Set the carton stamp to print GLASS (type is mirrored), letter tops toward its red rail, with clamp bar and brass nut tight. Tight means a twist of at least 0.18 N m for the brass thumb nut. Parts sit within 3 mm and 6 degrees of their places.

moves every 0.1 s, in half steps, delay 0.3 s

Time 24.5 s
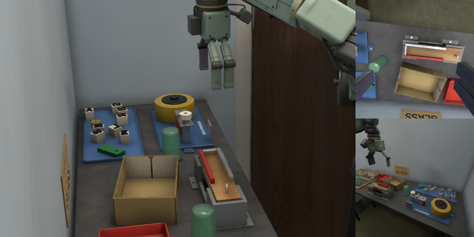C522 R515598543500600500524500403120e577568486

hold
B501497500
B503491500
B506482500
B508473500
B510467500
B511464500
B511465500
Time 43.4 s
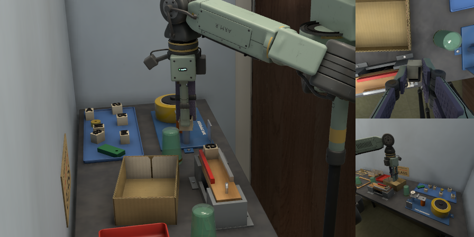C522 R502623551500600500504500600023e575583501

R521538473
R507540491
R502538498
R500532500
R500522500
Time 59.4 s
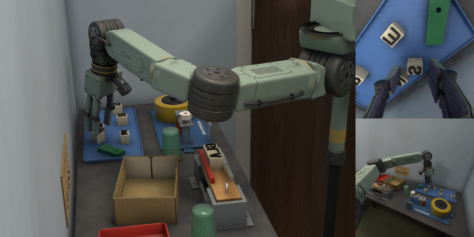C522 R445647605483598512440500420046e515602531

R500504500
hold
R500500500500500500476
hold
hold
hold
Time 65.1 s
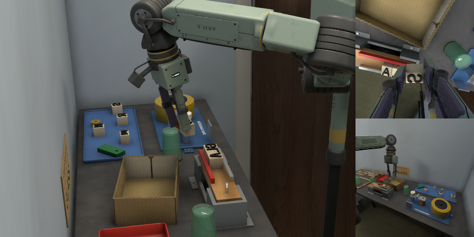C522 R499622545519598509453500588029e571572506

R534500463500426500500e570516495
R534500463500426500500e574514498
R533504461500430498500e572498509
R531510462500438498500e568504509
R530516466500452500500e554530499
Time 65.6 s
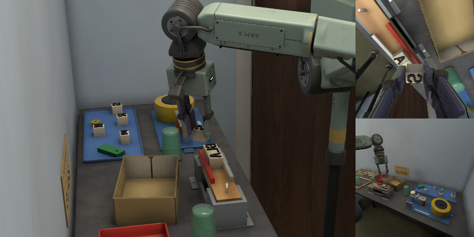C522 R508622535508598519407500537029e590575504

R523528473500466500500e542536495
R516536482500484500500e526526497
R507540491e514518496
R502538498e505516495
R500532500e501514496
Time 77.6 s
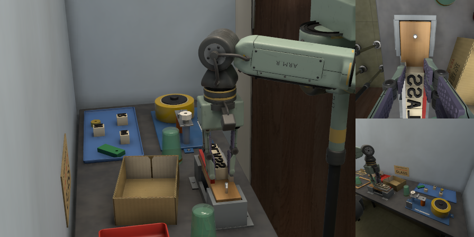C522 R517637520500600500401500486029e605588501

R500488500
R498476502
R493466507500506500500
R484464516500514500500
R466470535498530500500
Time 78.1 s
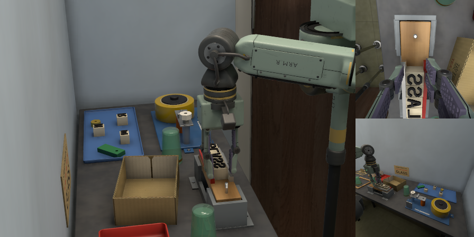C522 R517636520500600500401500486036e605588501

R448482553498544500500
R438492567498560500500
R438500567496568501500
R438500567496572501500
R434500567498572502500e404514502
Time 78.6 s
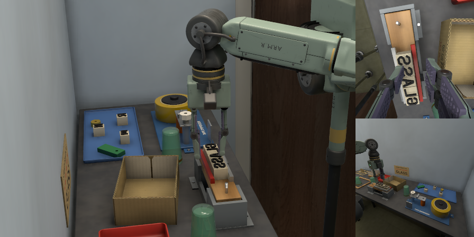C522 R510629528500600499400500507036e595584501

R434500567498572502500e406518506
R436502567498572502500
R436500567499572504500
R434500569499574504500
R434500567499574504500
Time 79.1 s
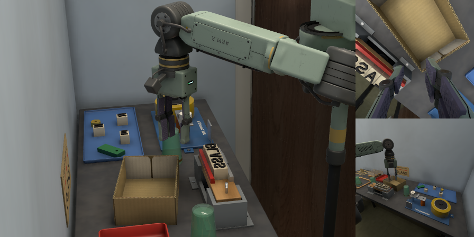C522 R493628546498600497425501567036e569586501

R434500569501574504500
R434500569501574506500
R436502567501572506500
R436508569501574504500
R438518567502570504500
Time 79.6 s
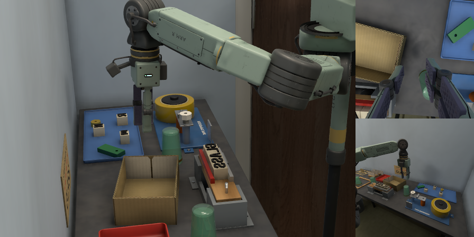C522 R477628562495600498478501597036e546588508

R443532560502562504500
R454542548501550504500
R468550534501534504500
R482548518502520502500
R493536505
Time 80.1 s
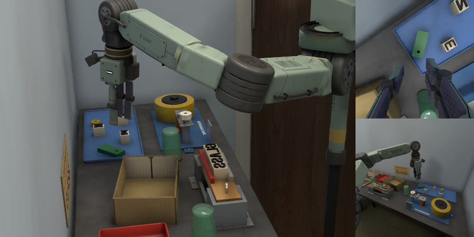C522 R460631580492600504542500591036e528593519

R498520502
R500510500
hold
hold
hold
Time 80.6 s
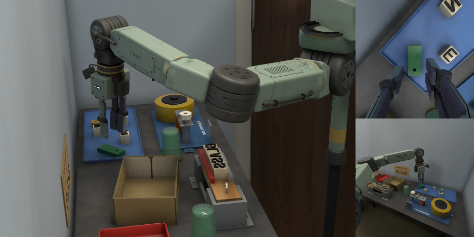C522 R454643587492599507561499579036e523599522

R500508500500500500503
R500520500500500500503e500516498
R500534500e501522496
R500542500e501524496
R500538500e501524496
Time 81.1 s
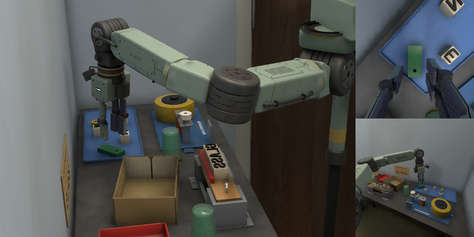C522 R454644587492599506561500579039e523600522

R502532500e500520498
R500524500e502510498
R500516500e500506500
hold
R500500500500500500481
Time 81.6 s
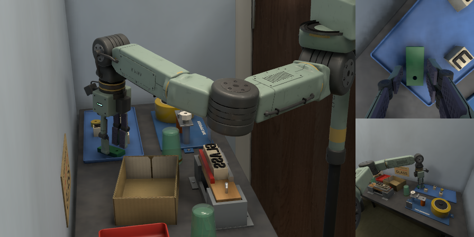C522 R454654587492599506561500579039e523606521

R500500500
hold
hold
hold
hold
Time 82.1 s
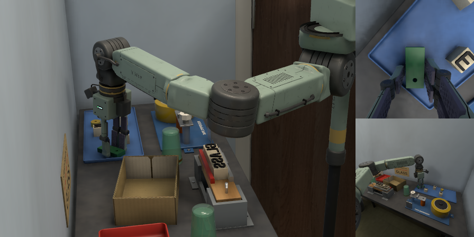C522 R454655587492599506561500579030e524606521

R500498500
R500484500
R500468500
R500450500
R500440500
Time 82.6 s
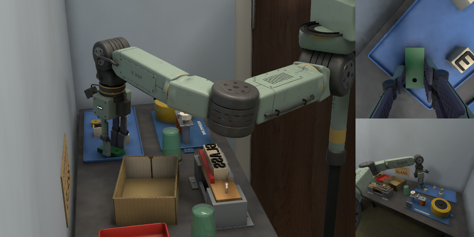C522 R454655587492599506561500579029e524606521

R500450502
R500470500
R500488500
hold
hold
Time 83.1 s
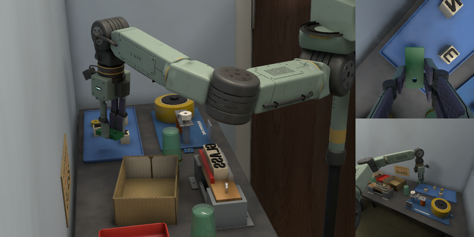C522 R454642587492599507561500579029e523600522

hold
R500486498500504500500
R503468496500508500500
R512446486500514502500
R525434473500518500500
R544440448500524500500e550458467
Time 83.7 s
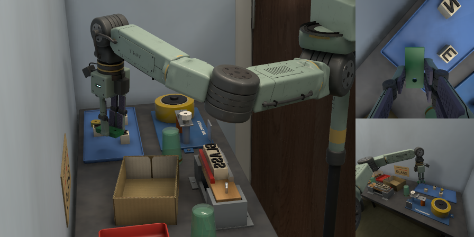C522 R454640587492599507562500578029e523599522

R561458428500526500500e574466450
R575478410500526500500e597472441
R586494398500526498500e615486437
R587500394500526498500e616506443
R587500394500526498500e623496454
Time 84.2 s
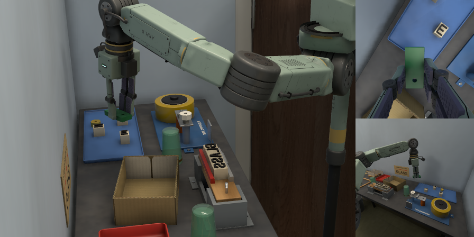C522 R463626576492599508575501566029e534591515

R589502394500526498500e626496463
R589500396500526498500e626490476
R587502394500526498500e623498484
R587502396500526498500e619490497
R586502398500526498500e611494504
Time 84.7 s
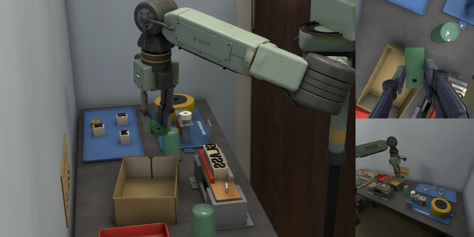C522 R486625549494599509589501546029e566589501

R580500403500526498500e598488511
R570506414500522498500e582498512
R557512430500518498500e566494514
R538524453500512500500e546488514
R524532471500506500500e532494510
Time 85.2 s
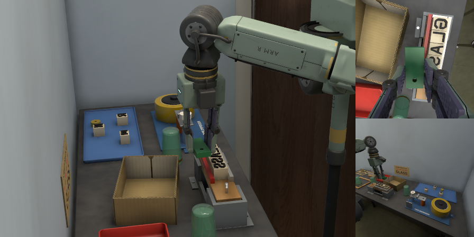C522 R509626521497599511597500523029e597587500

R512530486
R503522496
R500512500
hold
hold
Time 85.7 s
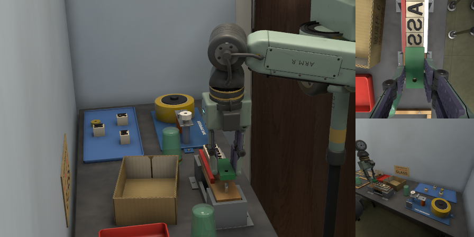C522 R519632510498599511599500513029e609587503

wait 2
R500502500
R500506498
R500510498
R500510500
R500508502
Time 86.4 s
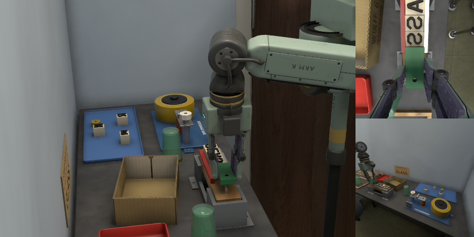C522 R519633510498599511599500513029e609588503

R500510500
R500510500
R500510500
R500510500
R500510500
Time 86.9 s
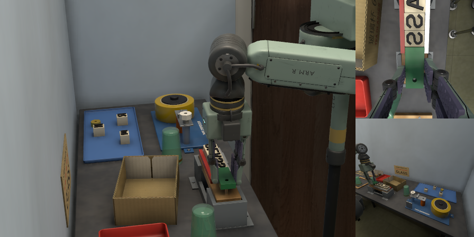C522 R519636510498599511599500513029e609589502

R500510500
R500510500
R500510500
R500506500
hold
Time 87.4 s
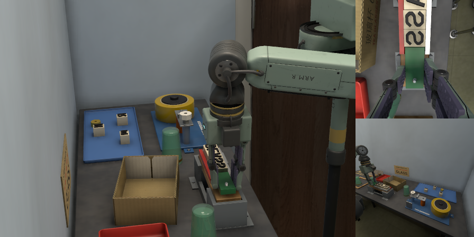C522 R519639510498599511599500514029e609590502

hold
R500502500500500500511
hold
hold
hold
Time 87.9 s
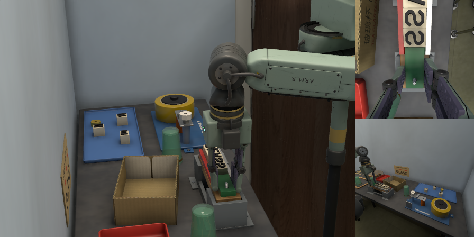C522 R519640510498599511599500514029e609591502

R500492500
R500480500
R498466502500502500506
R497454504
R488456518498506498500
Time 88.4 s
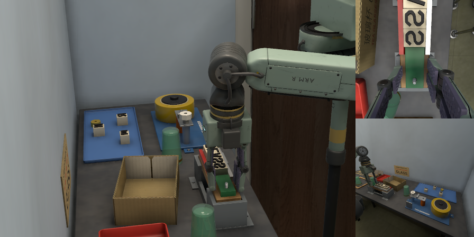C522 R519640510498599511599500514040e609591502

R473466542498514498500
R455480570496524501500
R439492593496532501500
R431498606496538501500
R428502610496540501500
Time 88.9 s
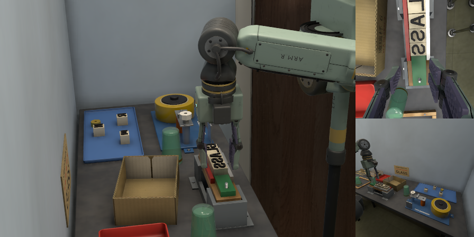C522 R515629516500600510600500506046e605585502

R428502610494540501500e386478509
R426500612494540503500e381480517
R426498612496540502500e380484526
R428500610496540502500e382486536
R426500611497540504500
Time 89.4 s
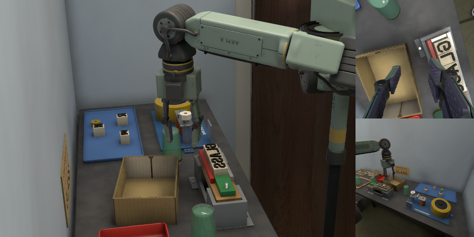C522 R496629544502600504596499471046e578581502

R426500612497540504500
R426500611497540504500
R427500608497540506500
R427500608499540506500
R426500611499540506500
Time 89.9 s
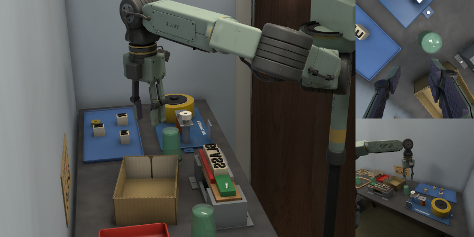C522 R476629575501600499578499438046e545577513

R424502611497540506500
R427502608497540506500
R426504611499540506500
R427508606499540506500
R434520597499538506500
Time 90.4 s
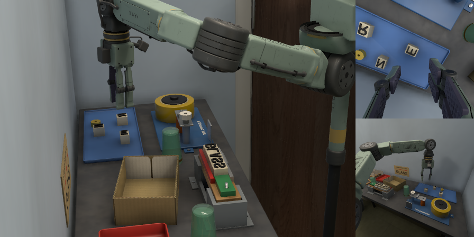C522 R457629604496600497550499413046e519578534

R446536578501532506500
R459548556501524506500
R474556532501514506500
R488548514501508504500
R494532501
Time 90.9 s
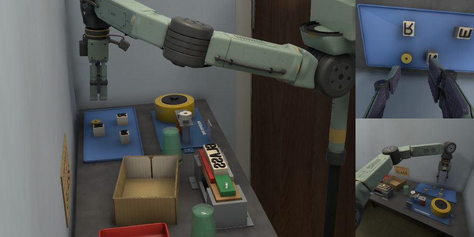C522 R440634630492600498518499402046e503583560

R498516498
R498508498
hold
hold
hold
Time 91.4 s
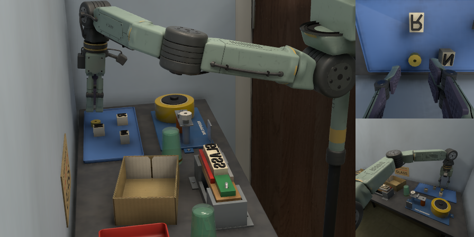C522 R438643633490599498513500401046e500588564

hold
R500508500
R500520500
R502534500
R502542500
R500538500
R500532500
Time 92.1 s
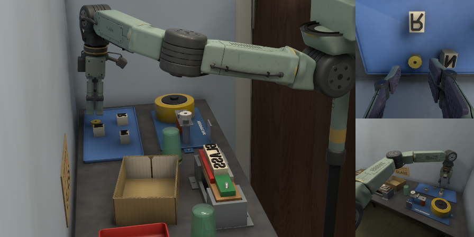C522 R438646633490599498513500401046e500589563

R500524500
R500516500
hold
hold
R500500500500500500473
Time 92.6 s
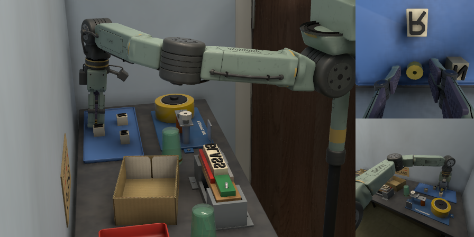C522 R438655633490599498513500401046e499594563

hold
hold
hold
hold
hold
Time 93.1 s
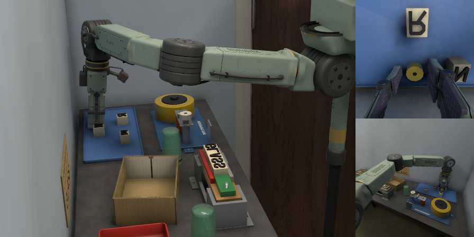C522 R438655633490599498513500401042e499594562

hold
R500500500500500500492
R500498500
R500484500
R500466500
R500448500
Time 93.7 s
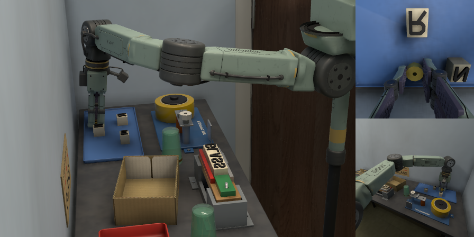C522 R438655633490599498513500401026e499594562

R500442500
R500450500
R500470500
R500486500
hold
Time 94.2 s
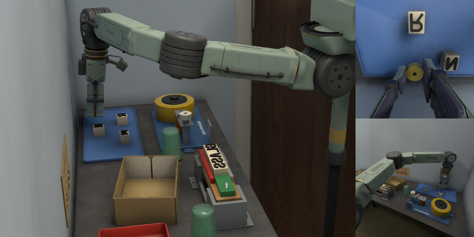C522 R438645633490599499513500401025e500589563

hold
hold
R500488498
R501472496
R508448487
R517434474500498500500
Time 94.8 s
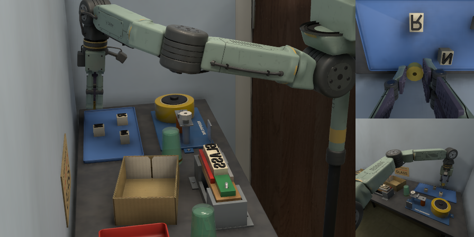C522 R438641633490599498513500401025e501588564

R529442456500490500500
R538458439500480500500
R545476428500462498500
R547490425500444498500
R549498425500430498500
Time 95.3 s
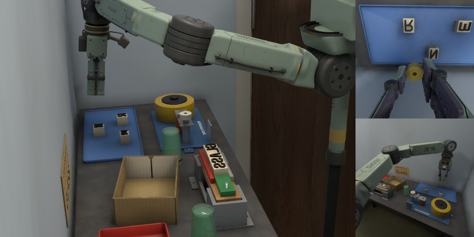C522 R441629628489599498516500401025e504581559

R549500425500424498500
R549500425500422498500e539498443
R547500425500422498500e541502442
R547502423500422498500e547492445
R548500423500422498500
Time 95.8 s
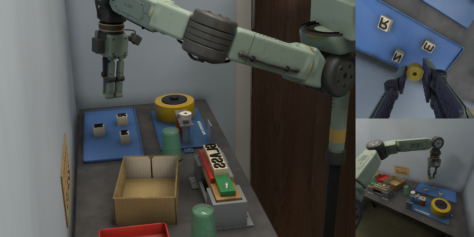C522 R454625608491599493563500422025e515575542

R548500423500422500500
R547500425500422500500e550506449
R547500425500422498500e548514451
R547500425500424498500e557500456
R549498425500422498500
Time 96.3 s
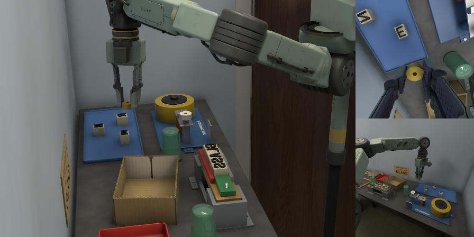C522 R467626588498599490599501483025e529572527

R549498427500424498500
R547500425500422498500e566508461
R547500425498422500500e566516461
R547500425498422500500e572506466
R547498429500424498500e578490476
